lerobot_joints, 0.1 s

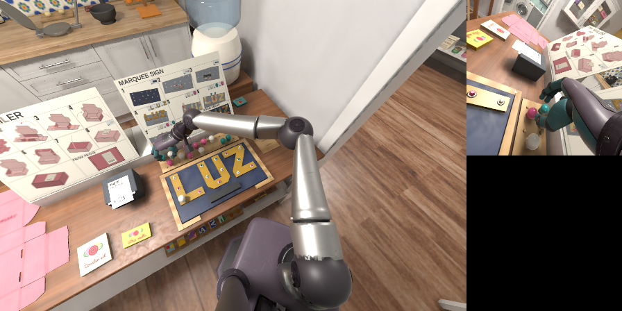R joints -27 81 77 72 -41 43 -52, 214 610 76, -14 16 -98, -63 75 21, 32, tips 15 23 124, 24 70 125, 6 70 125, -10 40 66, -21 39 60. Torso joints 688. Base. Camera 3 186 718, 46 22 -86, 44 -90 0
{"j1.pos": -27.1, "j2.pos": 81.5, "j3.pos": 77.0, "j4.pos": 72.3, "j5.pos": -40.8, "j6.pos": 42.7, "j7.pos": -51.8, "grip.pos": 34, "thumb_x.pos": 15.5, "thumb_y.pos": 22.8, "thumb_z.pos": 123.9, "index_x.pos": 24.1, "index_y.pos": 70.2, "index_z.pos": 125.1, "middle_x.pos": 6.4, "middle_y.pos": 70.4, "middle_z.pos": 125.3, "ring_x.pos": -9.6, "ring_y.pos": 40.2, "ring_z.pos": 65.7, "little_x.pos": -21.4, "little_y.pos": 38.7, "little_z.pos": 59.7, "t1.pos": 688.1, "forward.pos": 0.0, "left.pos": 0.0, "turn_left.pos": 0.0}

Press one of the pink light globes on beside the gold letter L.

{"j1.pos": -27.2, "j2.pos": 83.0, "j3.pos": 76.2, "j4.pos": 72.2, "j5.pos": -41.2, "j6.pos": 41.6, "j7.pos": -52.9, "grip.pos": 34, "thumb_x.pos": 15.6, "thumb_y.pos": 22.3, "thumb_z.pos": 124.0, "index_x.pos": 24.6, "index_y.pos": 69.9, "index_z.pos": 125.1, "middle_x.pos": 6.4, "middle_y.pos": 70.8, "middle_z.pos": 125.3, "ring_x.pos": -9.6, "ring_y.pos": 40.1, "ring_z.pos": 65.6, "little_x.pos": -21.2, "little_y.pos": 38.6, "little_z.pos": 59.8, "t1.pos": 688.0, "forward.pos": -0.1, "left.pos": 0.1, "turn_left.pos": 0.0}
